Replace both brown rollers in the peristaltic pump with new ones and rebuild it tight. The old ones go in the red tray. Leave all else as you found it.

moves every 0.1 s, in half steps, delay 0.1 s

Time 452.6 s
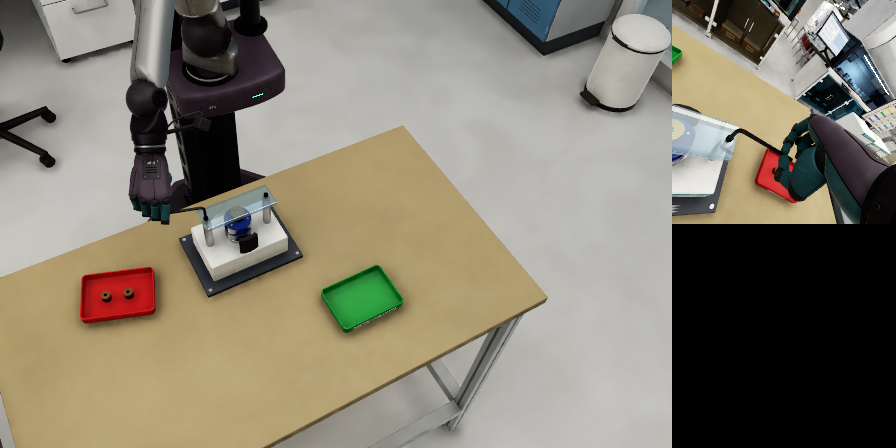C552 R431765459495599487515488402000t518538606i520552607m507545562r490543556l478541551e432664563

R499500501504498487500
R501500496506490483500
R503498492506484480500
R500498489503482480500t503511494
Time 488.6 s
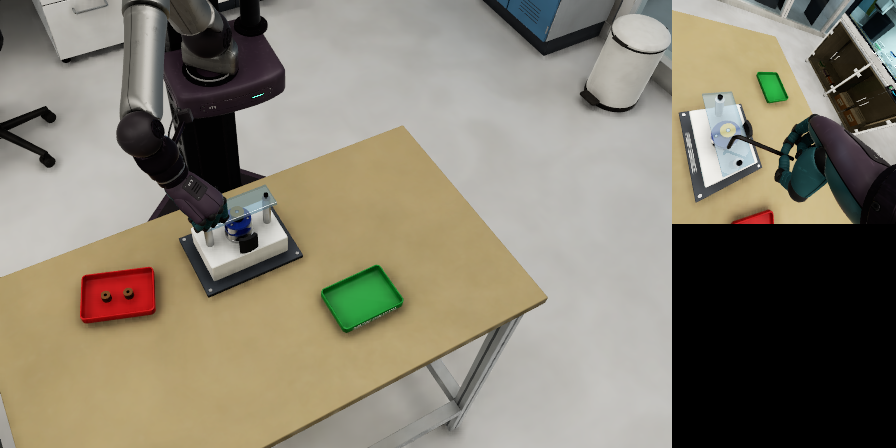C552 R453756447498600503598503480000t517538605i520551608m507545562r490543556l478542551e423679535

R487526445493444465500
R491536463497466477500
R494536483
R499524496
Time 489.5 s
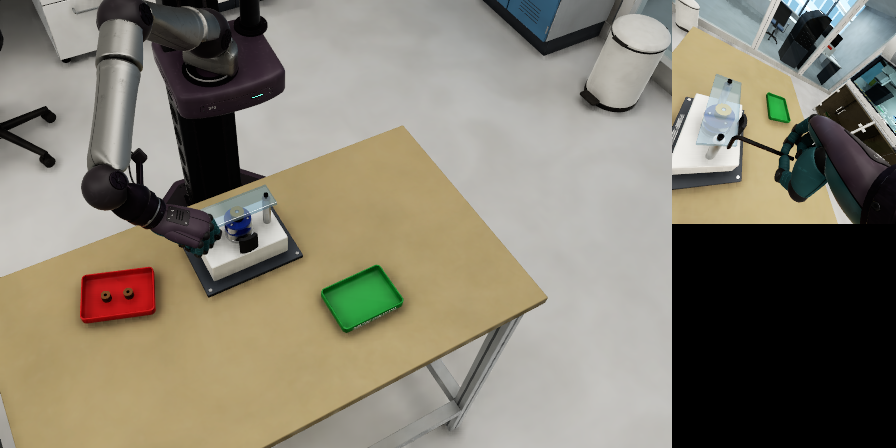C552 R452762440510599502599490500000t517538605i520551608m507545562r490543556l478542551e415694522

R507504518510500490500
R510508524513500487500
R511510525511500489500
R513512521
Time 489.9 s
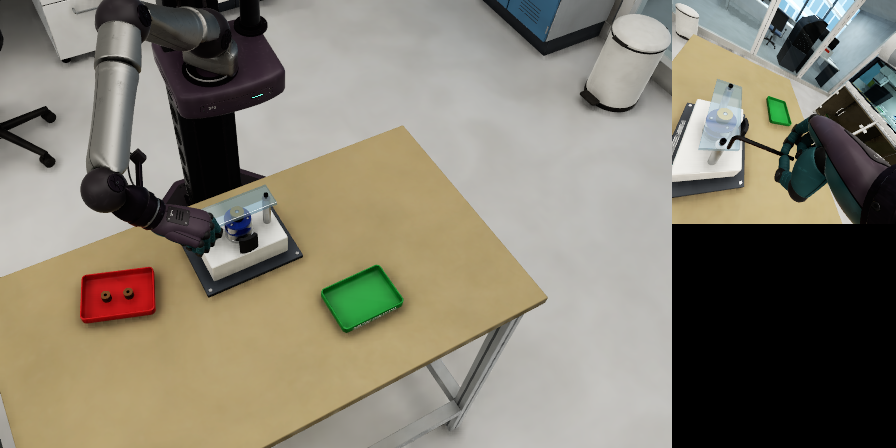C552 R453763443515599506599485499000t517538605i520551608m507545562r490543556l478542551e414695521

R511512514501500496500t503510495
R507508507494500497500
R504504504486500497500
R501500504480500497500
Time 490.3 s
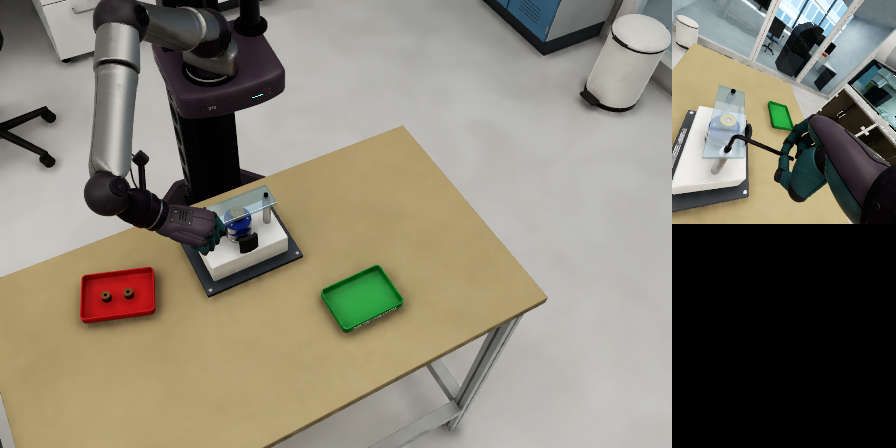C552 R455765445518598507598482499000t518537605i520551608m507545562r490543556l478542551e413694522

R500498506477500497500
R500498503483500497500
hold
hold
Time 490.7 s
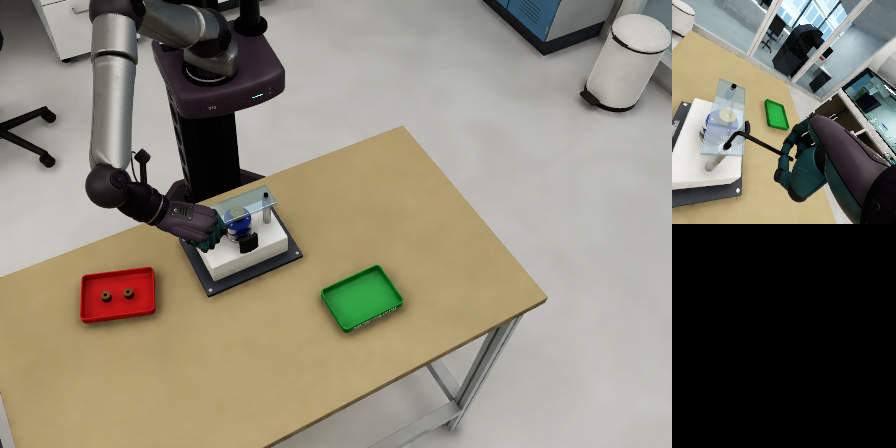C552 R455765445519598496598481501000t518537605i520551608m507545562r490543556l478542551e411692526

hold
R500498503
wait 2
R497498500
R496498501
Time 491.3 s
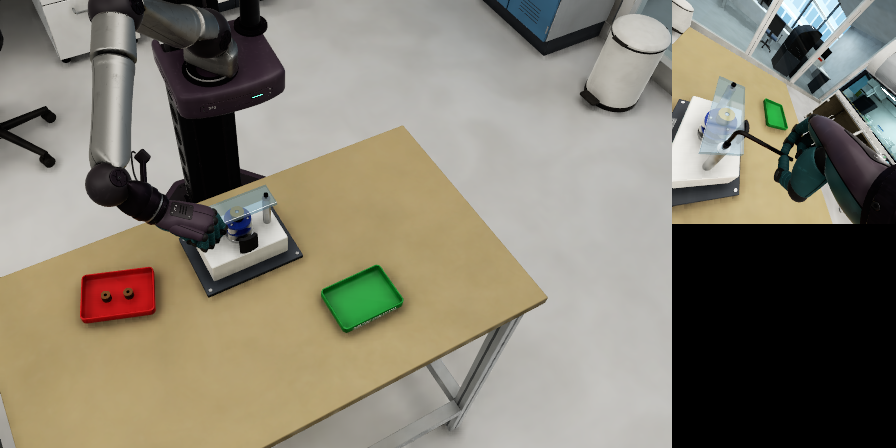C552 R455765444520598496598480501000t518537605i520551608m507545562r490543556l478542551e411691526

R493498504
hold
hold
R500498503
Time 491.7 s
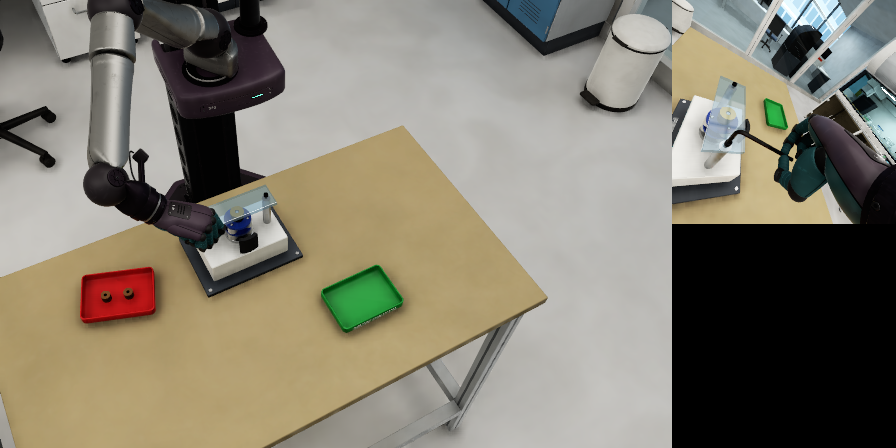C552 R454765445520598496598480501000t518537605i520551608m507545562r490543556l478542551e411691526

hold
R501500501
hold
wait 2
R497498500500504500500
